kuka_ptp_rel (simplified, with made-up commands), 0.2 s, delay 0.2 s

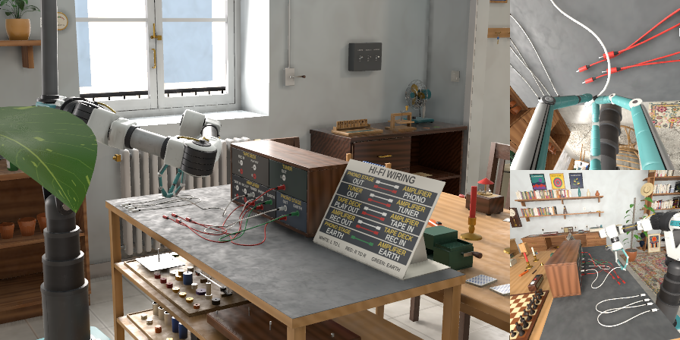R joints 66 56 -66 117 -84 88 17, 369 -106 101, -17 32 -93, -76 -64 -7, 4, tips 0 -12 198, 3 5 196, -6 5 198. Torso joints 341. Base. Camera -820 -2286 700, 57 79 -20, 81 -59 0

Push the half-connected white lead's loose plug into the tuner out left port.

PTP_REL {A1 0.11, A2 6.55, A3 2.31, A4 -0.25, A5 -0.78, A6 -2.80, A7 13.37}
GRIP(37.6)
SET_thumb({thumb_x 0.0, thumb_y 6.8, thumb_z -3.9})
SET_index({index_x -7.0, index_y -4.3, index_z -6.0})
SET_middle({middle_x 7.0, middle_y -4.3, middle_z -6.0})
